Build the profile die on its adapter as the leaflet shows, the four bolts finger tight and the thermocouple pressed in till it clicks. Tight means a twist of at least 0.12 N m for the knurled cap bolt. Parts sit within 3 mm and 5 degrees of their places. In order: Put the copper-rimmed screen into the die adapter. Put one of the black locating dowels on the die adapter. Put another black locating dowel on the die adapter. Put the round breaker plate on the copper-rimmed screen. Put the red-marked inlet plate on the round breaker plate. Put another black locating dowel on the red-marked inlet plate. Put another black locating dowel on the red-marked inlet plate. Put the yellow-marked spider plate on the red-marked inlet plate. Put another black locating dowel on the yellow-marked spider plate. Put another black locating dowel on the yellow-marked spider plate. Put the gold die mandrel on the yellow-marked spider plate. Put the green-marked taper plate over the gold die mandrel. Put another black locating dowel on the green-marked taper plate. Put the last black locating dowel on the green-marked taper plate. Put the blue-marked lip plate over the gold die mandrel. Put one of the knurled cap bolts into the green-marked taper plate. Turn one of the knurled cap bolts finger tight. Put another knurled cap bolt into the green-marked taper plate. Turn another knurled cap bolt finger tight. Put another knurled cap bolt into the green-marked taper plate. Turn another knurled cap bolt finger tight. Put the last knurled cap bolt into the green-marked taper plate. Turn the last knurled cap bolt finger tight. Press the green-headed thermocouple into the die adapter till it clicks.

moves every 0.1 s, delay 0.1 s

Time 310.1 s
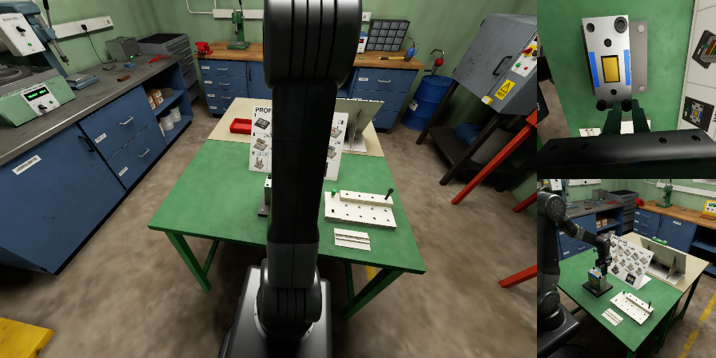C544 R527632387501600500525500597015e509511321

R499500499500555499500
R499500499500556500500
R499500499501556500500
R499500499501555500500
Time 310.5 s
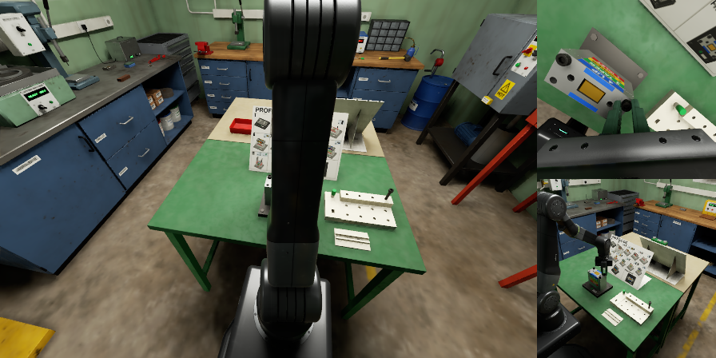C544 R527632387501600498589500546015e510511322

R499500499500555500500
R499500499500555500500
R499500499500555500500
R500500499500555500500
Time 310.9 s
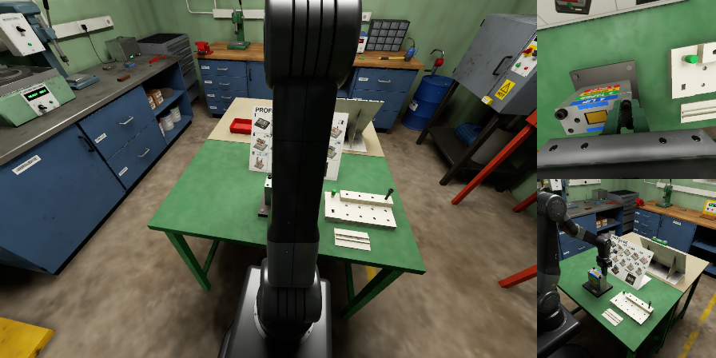C544 R527632387500600498593500464015e510511322

R500500499500555500500
R500500499500555500500
R500500499500555500500
R500500499500555500500
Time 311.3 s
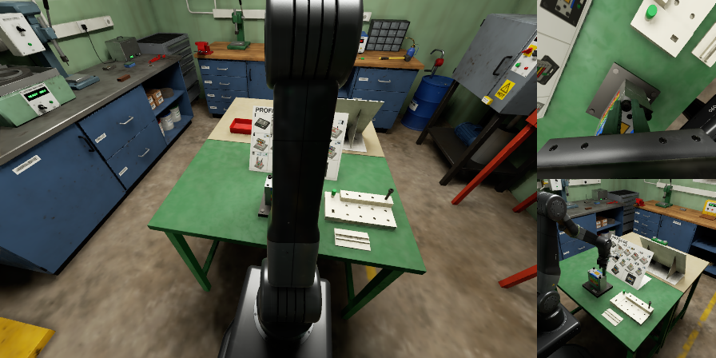C544 R527632387498600499536500407015e510511322

R500500499500554499500
R500500499500554499500
R500500499501555500500
R500500499501555500500
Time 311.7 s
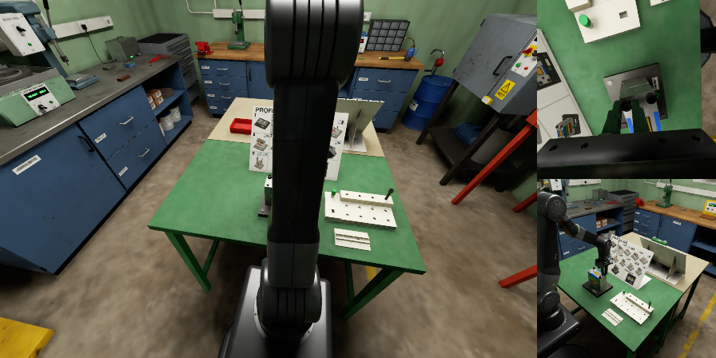C544 R527632387499600500456499410015e510511321

R500500499500555500500
R500500499500551500500
R500500499500532500500
hold
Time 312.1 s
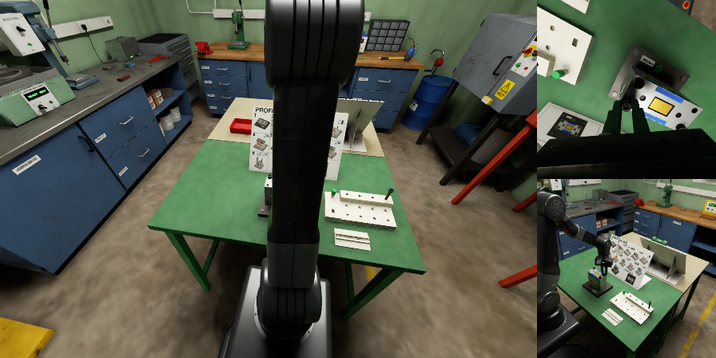C544 R527633387499600501404499471015e510511321

hold
R500500498500500499500
hold
R500500498500500500500
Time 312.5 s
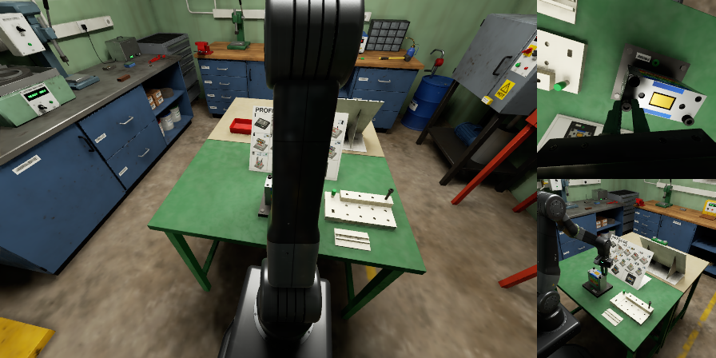C544 R527633387499600502402500481015e510511321

hold
hold
R500500498500500500514
R500500498500500500509
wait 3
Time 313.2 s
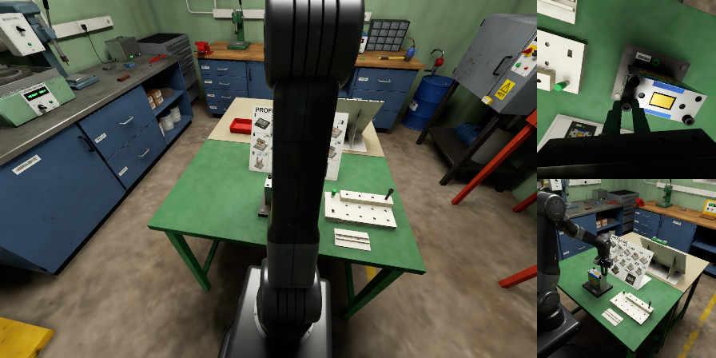C544 R527633387499600502402500481024e510511320

hold
R500499500500496500500
R500499500500475500500
R500500499500453500500
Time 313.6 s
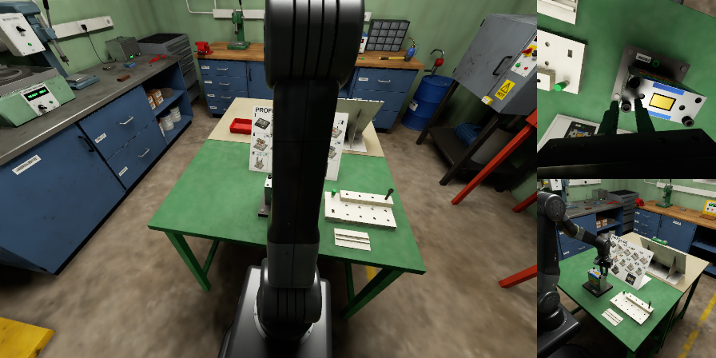C544 R527633387499600502402500480024e510511321

R500500499500444500500
R500499499500442500500
R500499499500442500500
R500500499499442500500
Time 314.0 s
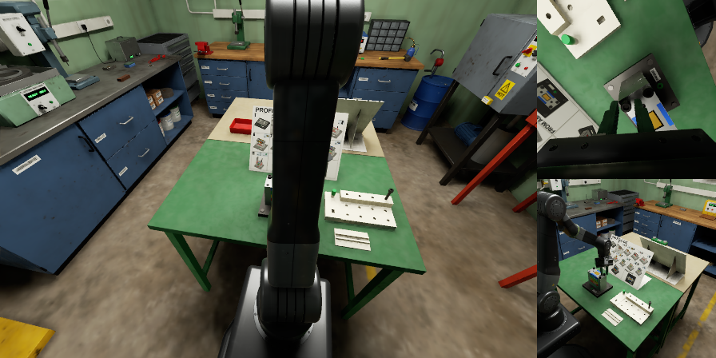C544 R527633387499600501446500416024e510511321

R500500499499442500500
R500499499500441500500
R500499499500441500500
R500499499500442500500
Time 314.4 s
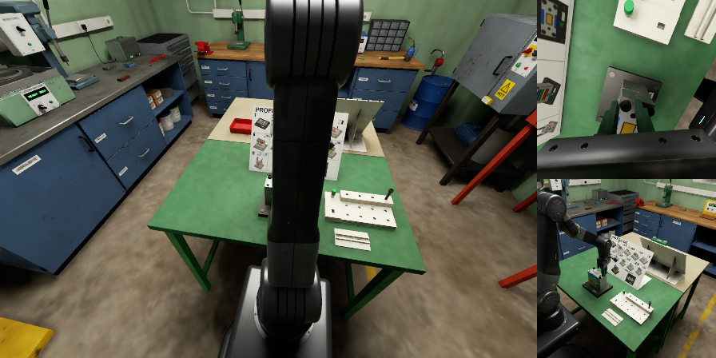C544 R527633386499600499521500402024e510511321

R500500500500442500500
R500500499500442500500
R500499499499442500500
R500499499499442500500
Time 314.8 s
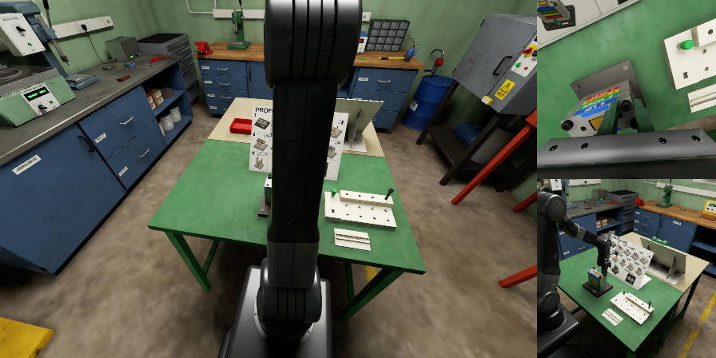C544 R527633387500600499589500455024e510511322

R500500500500442500500
R500500499500442500500
R500499499500441500500
R500499500500441500500
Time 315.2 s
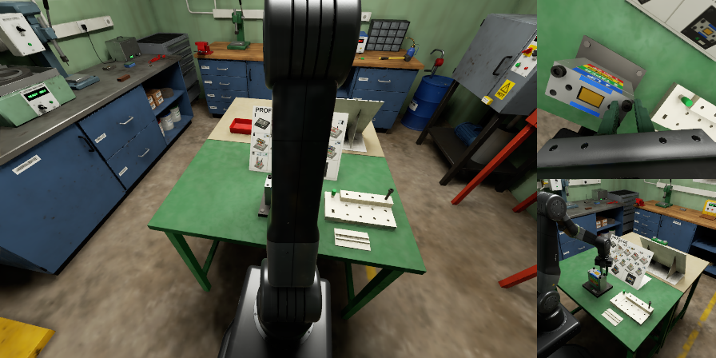C544 R527633386501600499587500550024e510511322

R500499500500442500500
R500499499500442500500
R500500499500442500500
R500500499500442500500
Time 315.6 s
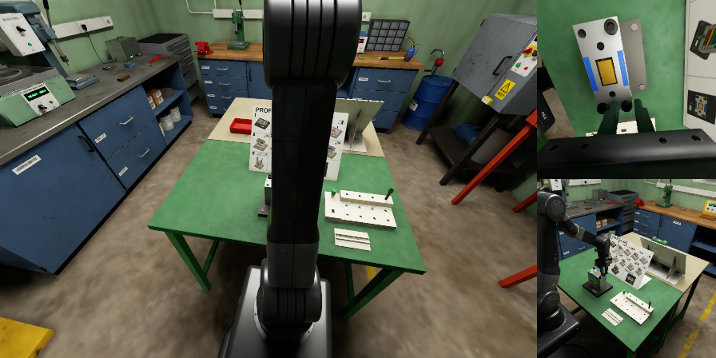C544 R527632387501600500515500599024e509511321

R500499499500442500500
R500499499500442500500
R500500500500442500500
R500500500500445500500
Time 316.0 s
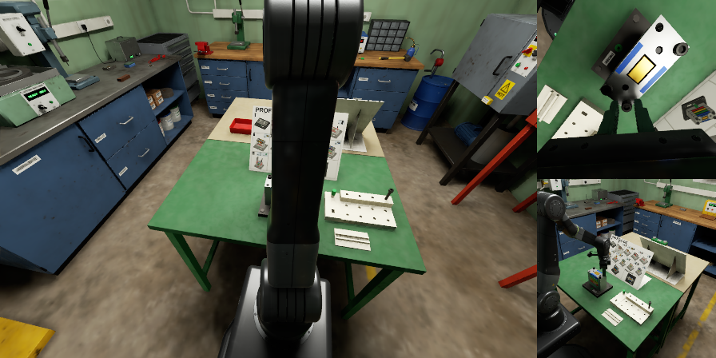C544 R527632387501600501433500574024e510510320

R500499500500466500500
R500499499500489500500
hold
R500500499500500500500
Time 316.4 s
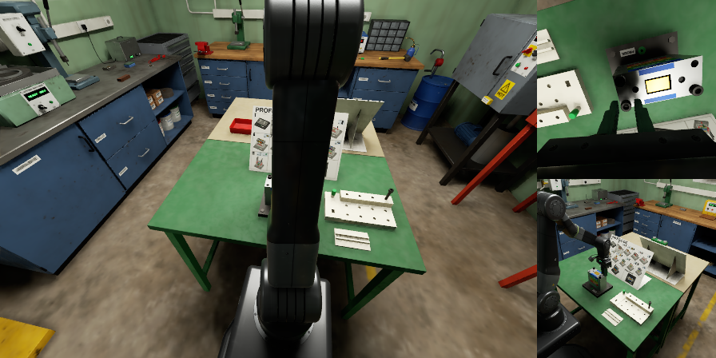C544 R527632387500600502405500531024e510510321

hold
R500499499500500500488
hold
hold
hold
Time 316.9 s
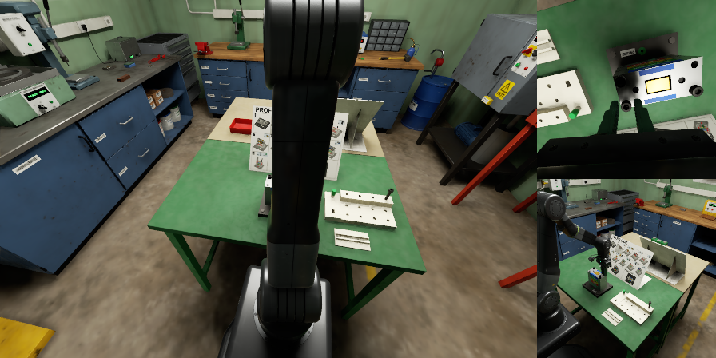C544 R527632387500600501405500531018e510510320

R500500500500504500500
R500500500500525500500
R500500500501547500500
R500500499501556500500
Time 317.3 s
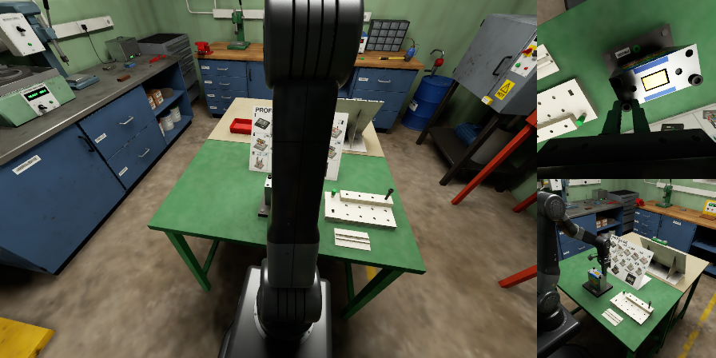C544 R527632387500600501416500555016e510511321

R500500499500558500500
R501500499500558500500
R501500499500558500500
R501500499500558500500
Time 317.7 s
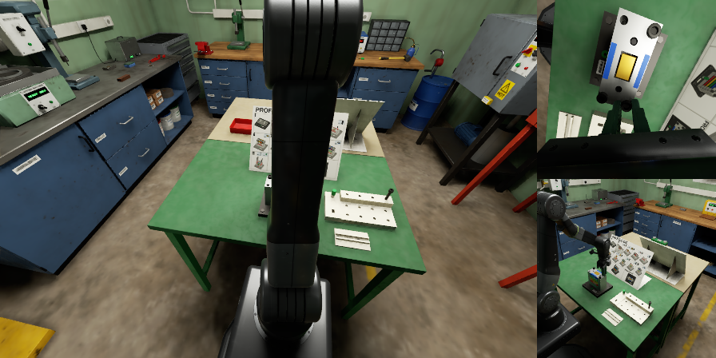C544 R527632387501600501488500599016e510511321

R501500499500558500500
R500500498500559499500
R500500498500559499500
R500500498500558500500
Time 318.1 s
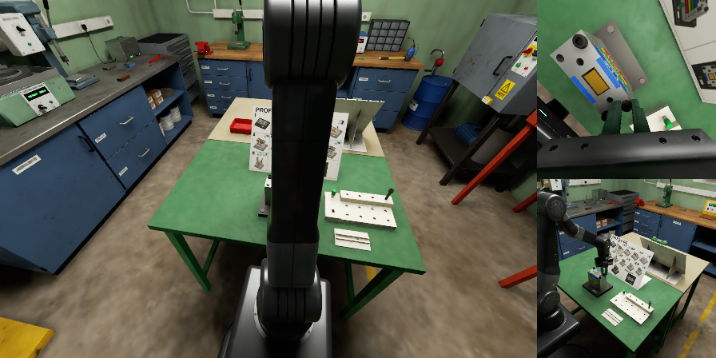C544 R527632387502600499570499571016e510511321

R500500498500558500500
R500500498500558500500
R500500498500559500500
R500500498500559500500
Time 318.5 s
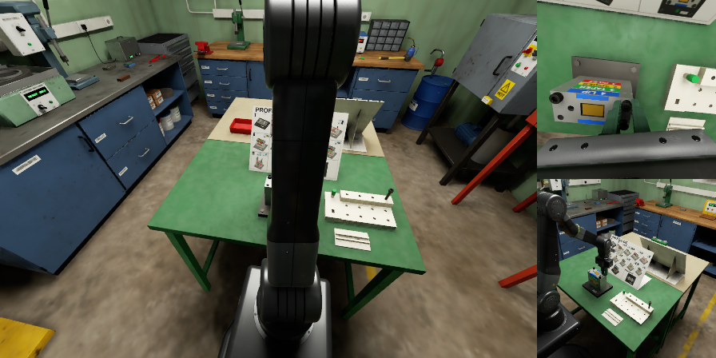C544 R527632387500600498600499491016e510511322

R500500498500558500500
R499500498500558500500
R499500498501558500500
R499500498501559500500
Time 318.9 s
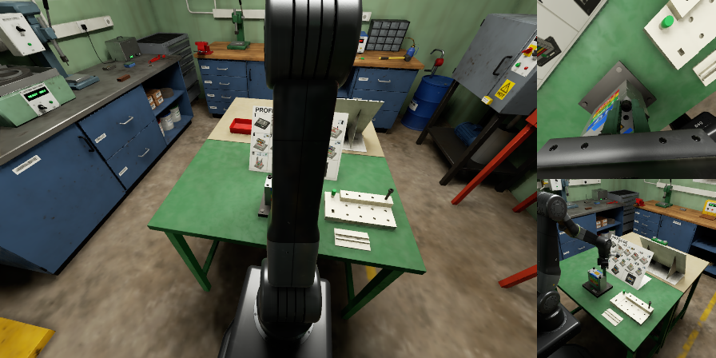C544 R527633387499600499556499417016e510511322

R499500498500559501500
R499500499500558501500
R499500499500558500500
R499500499500558500500
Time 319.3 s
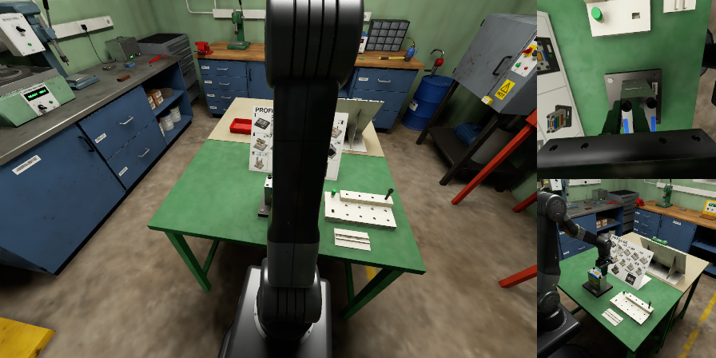C544 R527633387498600500471500404016e510511321

R499500499501558500500
R499500499501559500500
R499500499500555500500
R499500499500534500500
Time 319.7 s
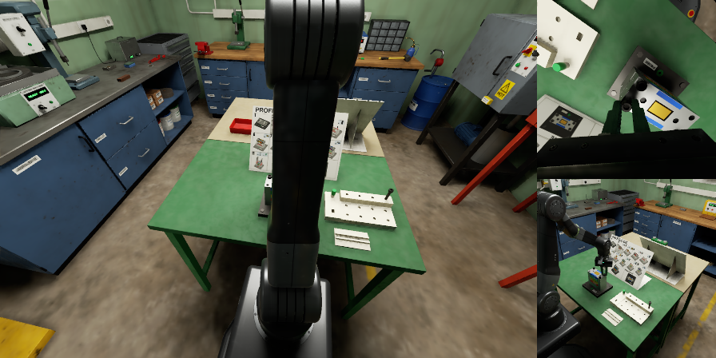C544 R527633387499600501408500462016e510511321

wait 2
R500500499500500500500
hold
R499500500500500500514
R499500500500500500508
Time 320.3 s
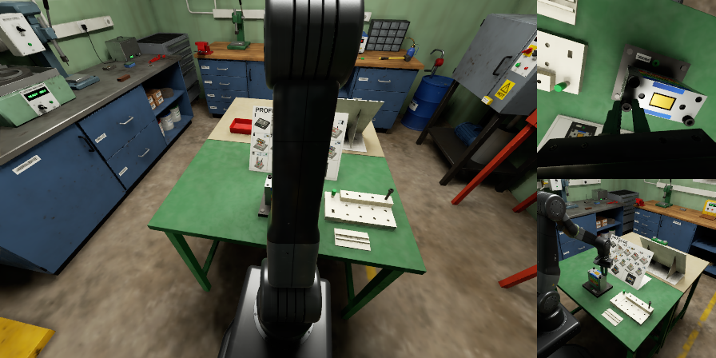C544 R527633387500600501402500481016e510511321

hold
hold
hold
hold
